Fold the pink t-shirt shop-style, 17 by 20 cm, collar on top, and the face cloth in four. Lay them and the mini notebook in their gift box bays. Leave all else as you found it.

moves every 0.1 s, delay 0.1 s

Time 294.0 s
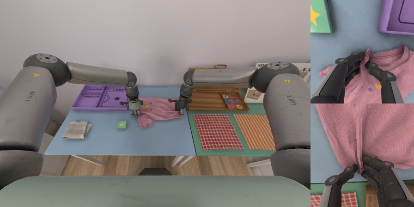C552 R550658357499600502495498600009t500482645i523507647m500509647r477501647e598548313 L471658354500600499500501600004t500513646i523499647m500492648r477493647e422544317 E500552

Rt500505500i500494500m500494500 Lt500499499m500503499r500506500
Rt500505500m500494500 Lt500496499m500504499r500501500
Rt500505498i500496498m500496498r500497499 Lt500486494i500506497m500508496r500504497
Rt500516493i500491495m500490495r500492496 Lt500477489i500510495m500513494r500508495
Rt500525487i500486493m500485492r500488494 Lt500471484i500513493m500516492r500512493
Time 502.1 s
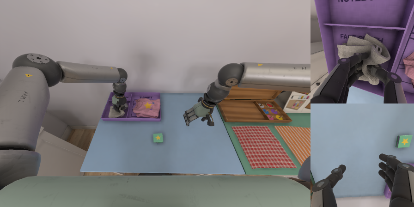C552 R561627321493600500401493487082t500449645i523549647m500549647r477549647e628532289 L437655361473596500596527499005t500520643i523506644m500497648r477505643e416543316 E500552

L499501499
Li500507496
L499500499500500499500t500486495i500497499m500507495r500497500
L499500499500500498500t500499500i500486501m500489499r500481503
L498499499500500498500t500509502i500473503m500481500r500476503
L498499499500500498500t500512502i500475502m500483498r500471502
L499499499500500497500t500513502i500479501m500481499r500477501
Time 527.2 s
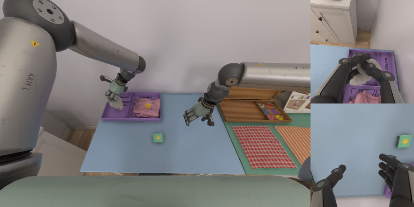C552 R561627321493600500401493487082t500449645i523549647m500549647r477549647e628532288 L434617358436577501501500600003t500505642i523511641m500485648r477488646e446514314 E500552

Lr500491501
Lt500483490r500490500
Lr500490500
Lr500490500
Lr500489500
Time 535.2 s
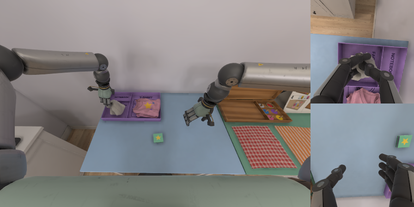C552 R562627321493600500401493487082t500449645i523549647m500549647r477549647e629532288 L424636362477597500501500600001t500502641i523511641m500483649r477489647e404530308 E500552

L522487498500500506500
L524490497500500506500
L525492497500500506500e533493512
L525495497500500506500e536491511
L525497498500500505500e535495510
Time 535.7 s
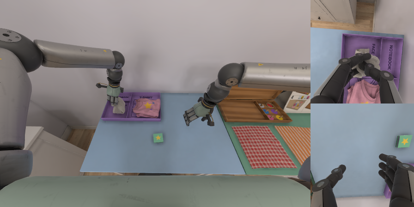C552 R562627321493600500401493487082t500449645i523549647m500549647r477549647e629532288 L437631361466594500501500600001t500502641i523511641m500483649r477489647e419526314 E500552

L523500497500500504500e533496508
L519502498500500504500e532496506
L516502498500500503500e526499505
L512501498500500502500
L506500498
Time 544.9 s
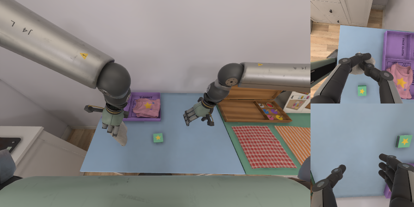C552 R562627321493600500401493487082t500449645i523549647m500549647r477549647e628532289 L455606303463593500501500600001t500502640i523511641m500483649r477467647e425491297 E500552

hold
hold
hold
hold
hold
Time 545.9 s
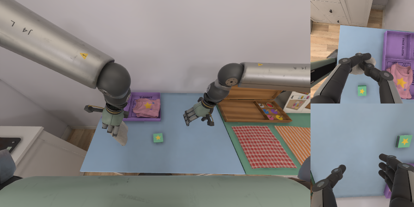C552 R562627321493600500401493487082t500449645i523549647m500549647r477549647e628532289 L455606303463593500501500600001t500502640i523511641m500483649r477467647e425491297 E500552

L496506498
L493513498
L489519498500501499500
L486523498500501498500
L484527497500500498500e490518510
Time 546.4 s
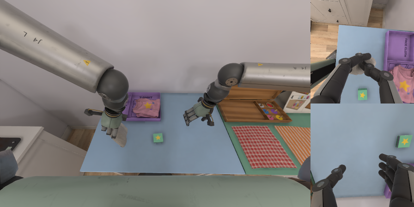C552 R561627321493600500401493487082t500449645i523549647m500549647r477549647e628532289 L451614302464593500502500600001t500502640i523511641m500483649r477467647e422496300 E500552

L482530497500500498500e489520510
L482530497500500497500e480526510
L482530497500500495500e466535508
L480530497500500494500e460536502
L479531497501500492500e454538494
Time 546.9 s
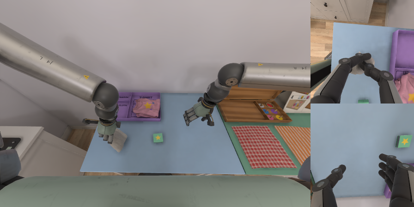C552 R561627321492600500401493487082t500449645i523549647m500549647r477549647e628532289 L441630301470596499501501600001t500502640i523511641m500483649r477467647e409511304 E500552

L480529498501500492500e447542486
L479528498500500491500e443547476
L477528498500500490500e439548463
L477527498501500489500e442547452
L478525498501500489500e450541447
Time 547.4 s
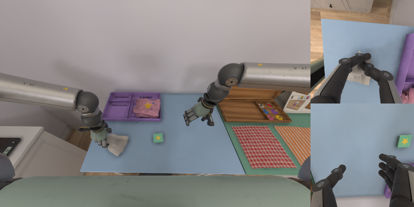C552 R562627321493600500401493487082t500449645i523549647m500549647r477549647e629532288 L430646301488599499501501600001t500502640i523511641m500483649r477467647e379535289 E500552

L479521499501500490500e461534448
L483516499500501493500e474526459
L488512499500501495500e484519471
L494506500501500497500
hold
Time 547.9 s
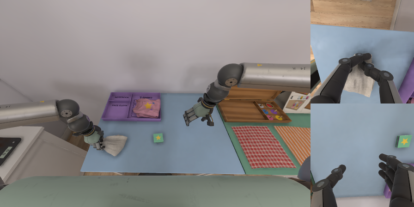C552 R562628321493600500401493487082t500449645i523549647m500549647r477549647e629532289 L422655301500600500501500600001t500501640i523511641m500483649r477467647e366549269 E500552

hold
L501499499500500500500
Lt500507503i500482505m500504497r500518500
L500499499500500499500t500522505i500477505m500501496r500516500
Lt500529505i500473505m500498496r500510500
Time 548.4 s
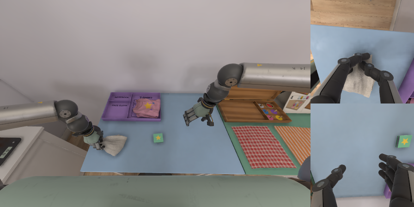C552 R562628321493600500401493487082t500449645i523549647m500549647r477549647e629532289 L422655301500600500501500600006t500506642i523500644m500483648r477477647e366549269 E500552

L500498499500500499500t500532503i500483502m500493496r500499499
L500498499500500499500t500522501i500482502m500488500r500492500
L500499499500500499500t500511500i500483501m500487501r500489500
L500499499500500499500t500505499i500483500m500488501r500488500
L500499499500500499500t500505500i500485500m500488501r500488500
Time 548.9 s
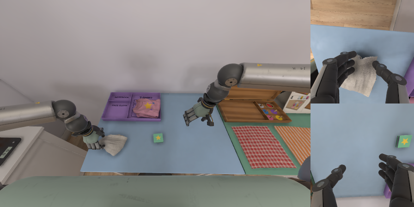C552 R562628321493600500401493487082t500449645i523549647m500549647r477549647e629532289 L422655301502600500501500600047t500535645i523472647m500470646r477471647e365549267 E500552

L500498499500500498500
L498494499500500497500i500494500
L497489499500500496500
L495484499500500494500
L494482500500501493500
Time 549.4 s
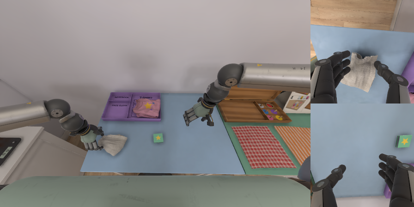C552 R562628321493600500401493487082t500449645i523549647m500549647r477549647e629532289 L421651301509600500501500600059t500539645i523462647m500462647r477463647e362548259 E500552

L495482501501505493500
L496483500502510494500
L496484501503513495500
L496485500503514496500
L497487501503513496500
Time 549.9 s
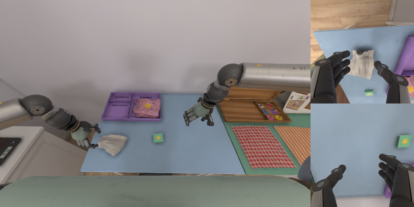C552 R562628321493600500401493487082t500449645i523549647m500549647r477549647e629532289 L418642302520598501519496598059t500539645i523462647m500462647r477463647e360548248 E500552

L498491500502512497500
L499494500501510498500
L500495501501507498500
L501497500501504498500
hold
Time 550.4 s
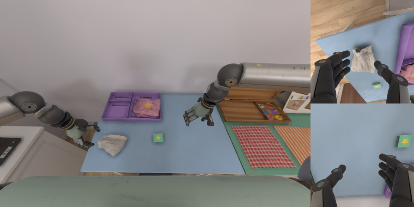C552 R562628321493600500401493487082t500449645i523549647m500549647r477549647e629532289 L418639302525597499534492594059t500539645i523462647m500462647r477463647e359548245 E500552

hold
L500499499
Lt500498500i500502500m500502500r500502500
L500500500501503500500t500495500i500505500m500505500r500505500
L500500501502507499500t500491500i500509500m500509500r500509500
L501500502502511499500t500495500i500505500m500505500r500505500
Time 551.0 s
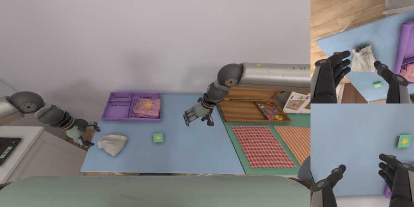C552 R562628321493600500401493487082t500449645i523549647m500549647r477549647e629532289 L418639302525597500537491592055t500537645i523465647m500465647r477465647e359548245 E500552

L501500502502513498500t500495500i500505500m500505500r500505500
L500501502503515497500t500498500i500501500m500501500r500501500
L500502503504517497500t500492498i500504499m500504499r500504499
L500502503504518497500t500498500i500502500m500501500r500502500
L500502503504518497500t500497500m500501500
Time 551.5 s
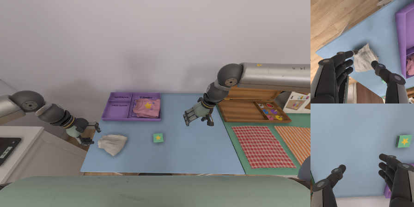C552 R562628321493600500401493487082t500449645i523549647m500549647r477549647e629532289 L418640304529596497561484578041t500530645i523471646m500471646r477471646e360548247 E500552

L501503503504517497500t500492498i500505499m500504499r500505499
L501503503504517498500t500499500i500501500m500501500r500501500
L500503503504518498500t500501500i500501500m500502500
L500503503504518497500
L500504502504517497500
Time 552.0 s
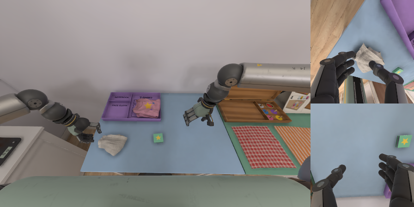C552 R562628321493600500401493487082t500449645i523549647m500549647r477549647e629532289 L418642306532594494582476552036t500527644i523473646m500473646r477473646e360548251 E500552

L500504502504517497500
L501504503504517497500
Re499500500 L501503503505517496500e502496511
L501504503505518496500
L500504504505517496500
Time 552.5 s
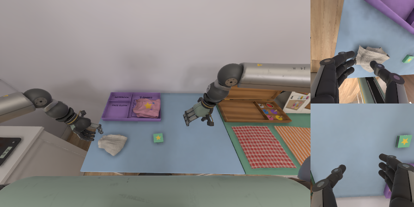C552 R562627321493600500401493487082t500449645i523549647m500549647r477549647e629531289 L418644308536593490592467522037t500528645i523473646m500473646r477473646e361547255 E500552

L501505502505517496500
L501505502505517496500
L502506503505517496500
L502507503505517496500
L502508502505517496500
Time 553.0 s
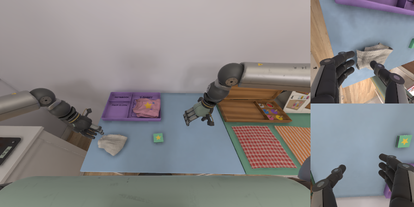C552 R562627321493600500401493487082t500449645i523549647m500549647r477549647e629531289 L418647310539591486590459488037t500528645i523473646m500473646r477473646e363547261 E500552

L502509501505516496500
L502512500504512497500
L502513499503507499500
L502513498501503500500
L503512498500501500500
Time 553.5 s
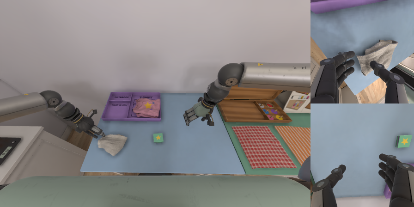C552 R562627321493600500401493487082t500449645i523549647m500549647r477549647e629531289 L419654310540590483583456466037t500528645i523473646m500473646r477473646e364548265 E500552

L502507499
L501502499
hold
hold
L502500499t500497500i500503500m500503500r500503500
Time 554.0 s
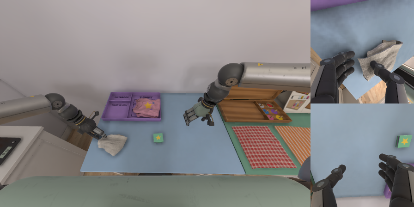C552 R562627321493600500401493487082t500449645i523549647m500549647r477549647e629531289 L420656310540590483583456466037t500528645i523473646m500473646r477473646e365549266 E500552

L503501498t500496500i500505500m500504500r500505500
L503501498500499500500t500496500m500504500
L503500498t500496500i500505500m500504500r500505500
L504500498t500496500i500505500m500504500r500505500
L504501498501499500500t500496500i500505500m500504500r500505500
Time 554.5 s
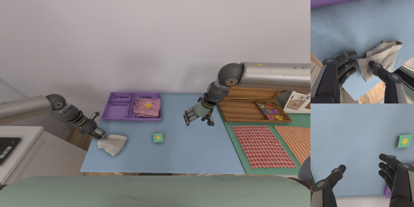C552 R562627321493600500401493487082t500449645i523549647m500549647r477549647e629531289 L421657310541590483583456466028t500524645i523479646m500478646r477479646e365549266 E500552

L504501498t500496500i500505500m500504500r500505500
L503501498500499500500t500496500i500505500m500504500r500505500
L503501498t500496500i500505500m500504500r500505500
L504501498500499500500t500496500i500505500m500504500r500505500
L504500498t500496500i500505500m500504500r500505500
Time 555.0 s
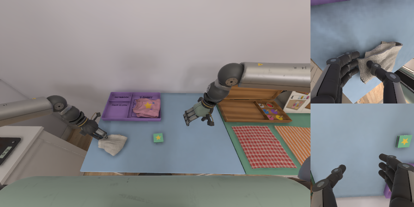C552 R562627321493600500401493487082t500449645i523549647m500549647r477549647e629531289 L423658309541590484584456468017t500518645i523486647m500484646r477486647e365550266 E500552

L503500498t500496500i500505500m500504500r500505500
L502500498t500496500i500505500m500504500r500505500
Lt500496500i500505500m500504500r500505500
Lt500496500i500505500m500504500r500505500
Lt500496500i500505500m500505500r500505500
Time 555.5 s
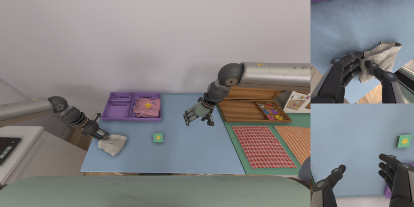C552 R562627321493600500401493487082t500449645i523549647m500549647r477549647e629531289 L424658309541590484584456468008t500514645i523492647m500488646r477492647e365550266 E500552

Lt500495500i500505500m500505500r500506500
Lt500495500i500505500m500505500r500506500
Lt500495500i500504500m500505500
Lt500494500i500503500m500506500
Lt500498499m500507499
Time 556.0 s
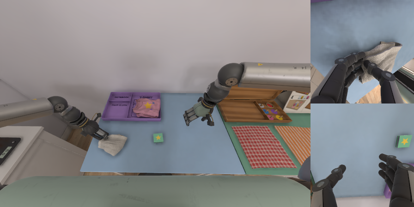C552 R562627321493600500401493487082t500449645i523549647m500549647r477549647e629531289 L424658309541590484584456468003t500512647i523499647m500492648r477498647e365550266 E500552

Lt500493497i500503499m500505498r500504498
Lt500482491i500508496m500511495r500509496
Lt500473485i500512493m500515492r500513493
Lt500471483i500512493m500517491r500513493
Li500508496
Lt500476485i500503499r500505497
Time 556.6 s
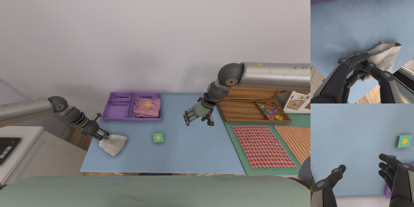C552 R562627321493600500401493487082t500449645i523549647m500549647r477549647e629531289 L424658309541590484584456468000t500506644i523511640m500488649r477509642e365550266 E500552

Lt500479487m500522491
Lt500483490
Lt500488492
L501498499500499501500
L501494499501497502500t500488492
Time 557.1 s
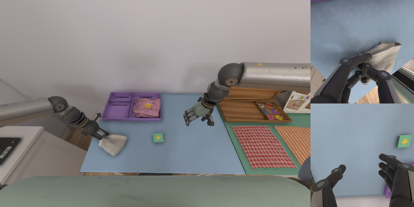C552 R562627321493600500401493487082t500449645i523549647m500549647r477549647e629531289 L424658309541590484584456468000t500497639i523513640m500486650r477511641e365550266 E500552

L501490499502495504500m500524489
L502486498502494506500m500525489
L504483498502492508500t500487492
L505480499502490509500
L505480498501490509500
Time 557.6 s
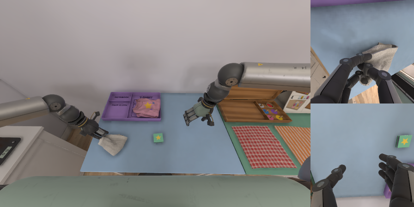C552 R562627321493600500401493487082t500449645i523549647m500549647r477549647e629531289 L424653309534594491590465475000t500497639i523513640m500485650r477512641e363548262 E500552

L506480499501490509500m500526489
L507481498501490509500
L508483498501491508500t500487492e504490511
L507486498501492507500m500527489
L506488498500494505500m500526489
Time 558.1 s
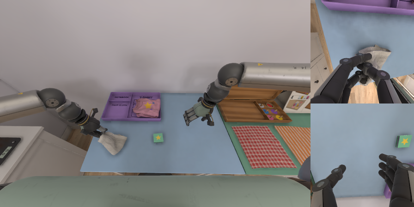C552 R562627321493600500401493487082t500449645i523549647m500549647r477549647e629531289 L428642308518598499598482494000t500495639i523513640m500486650r477512640e364544264 E500552

L504492498500496503500t500487492
hold
hold
L500499499m500527488
hold
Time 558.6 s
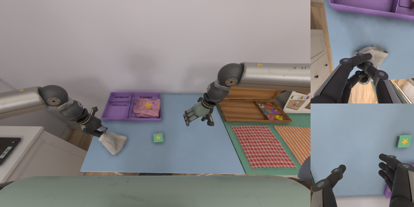C552 R562627321493600500401493487082t500449645i523549647m500549647r477549647e629531289 L429640308514599500599486499000t500495640i523513640m500486651r477512640e365543266 E500552

L502497499500500501500
L505492499500499501500
L508487499500498502500
L510483498500497503500
L512479498499496503500
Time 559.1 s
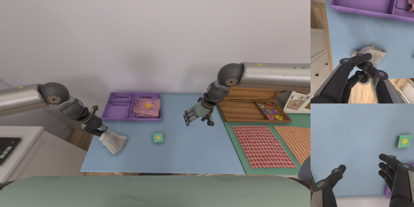C552 R562627321493600500401493487082t500449645i523549647m500549647r477549647e629531289 L431635308512599500599488501000t500495641i523513640m500486651r477512640e366541269 E500552

L514475499499496503500
L514474499499496503500
L514473499500496502500e511481514
L514473499500496501500e511475511
L513472498500496501500e510473508
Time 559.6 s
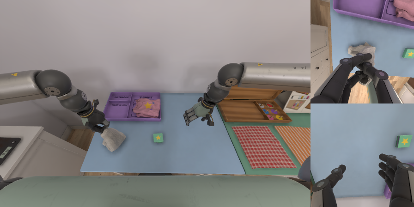C552 R562627321493600500401493487082t500449645i523549647m500549647r477549647e629531289 L438623308508600500599492509000t500495640i523513640m500486651r477512640e370534275 E500552

L512474498499496501500e510474507
L510476499499496500500e509478504
L509479499e507484502
L507484499500498500500e504490502
L505489499500498500500e504493502
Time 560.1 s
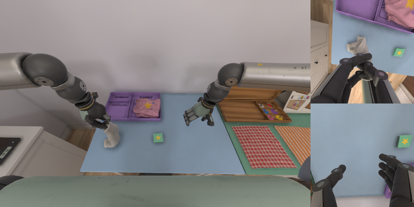C552 R562627321493600500401493487082t500449645i523549647m500549647r477549647e628531289 L444609308507600500599493515000t500495641i523513640m500486651r477512640e375521277 E500552

hold
L500498499
hold
hold
hold
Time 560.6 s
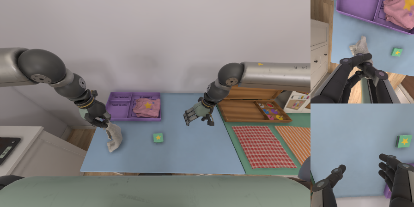C552 R562627321493600500401493487082t500449645i523549647m500549647r477549647e629531289 L444608308507600500598493516000t500494641i523513640m500486651r477512640e375520277 E500552

hold
hold
hold
hold
hold
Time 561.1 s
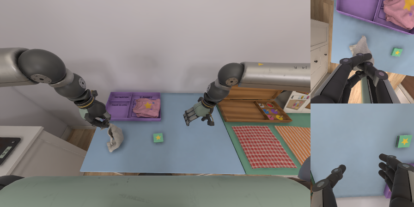C552 R562627321493600500401493487082t500449645i523549647m500549647r477549647e629531289 L444608308507600500598493516000t500495640i523513640m500486651r477512640e375520277 E500552

hold
hold
Lt500511505i500483507m500510496r500484507
hold
Lt500510504
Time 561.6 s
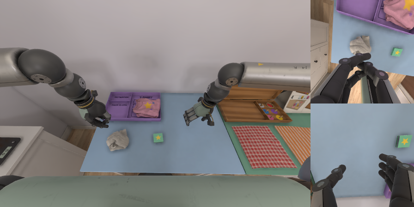C552 R562627321493600500401493487082t500449645i523549647m500549647r477549647e629531289 L444608308507600500598493516000t500499642i523502645m500488650r477503645e375520277 E500552

Li500494502r500493502
Li500498500
hold
hold
Lt500499499
Lt500498499m500505498
